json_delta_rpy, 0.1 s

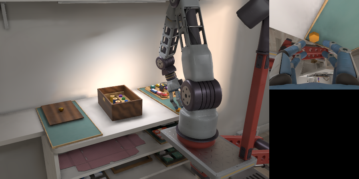R 155 -290 51, -23 35 -91, -84 -55 0, 45, tips 19 -30 146, 18 31 146, -18 31 146, -18 -31 147. Base. Camera 953 686 601, -43 -83 -35, -89 46 0

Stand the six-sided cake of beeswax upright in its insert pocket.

{"arm": {"position": {"x": -0.1, "y": -0.3, "z": -4.3}, "grip": 0.18, "index": {"index_x": 0.0, "index_y": 1.0, "index_z": 0.4}, "middle": {"middle_x": 0.0, "middle_y": 1.0, "middle_z": 0.4}}}
